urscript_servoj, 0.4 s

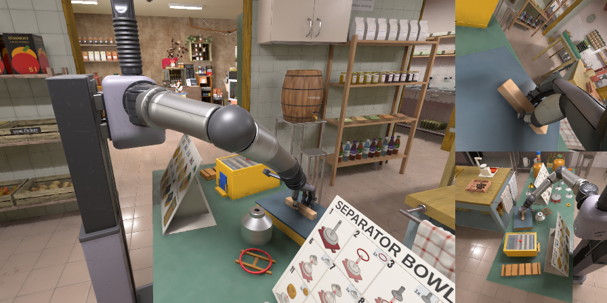R joints 89 69 57 99 -128 -26 47, 510 -281 65, 1 0 -100, 99 16 1, 20, tips 13 22 105, 18 55 106, 4 55 106, -10 55 102. Torso joints 825. Base. Camera 3 -819 517, 38 86 -34, 91 -41 -1
servoj([1.5585, 1.2068, 1.0032, 1.7246, -2.2337, -0.4468, 0.8225])
rq_move(192)
set_thumb([0.013, 0.022, 0.105])
set_index([0.018, 0.055, 0.106])
set_middle([0.004, 0.055, 0.106])
set_ring([-0.010, 0.055, 0.102])
set_torso([0.825])
set_base([0.000, 0.000, 0.0000])

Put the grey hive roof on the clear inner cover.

servoj([1.5530, 1.2036, 1.0023, 1.7186, -2.2384, -0.4405, 0.8270])
rq_move(248)
set_thumb([0.015, 0.046, 0.096])
set_index([0.017, 0.042, 0.101])
set_middle([0.004, 0.049, 0.103])
set_ring([-0.010, 0.048, 0.102])
set_base([0.000, 0.000, -0.0002])
